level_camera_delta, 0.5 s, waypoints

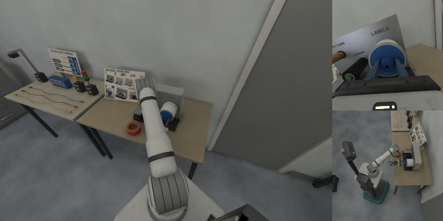R -6 707 651, 34 0 94, 91 25 -33, 43. Base. Head -46 44. Camera 842, 0 70 72, 100 0 0

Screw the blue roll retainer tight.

R500500500494500485500 B500500500 E501500
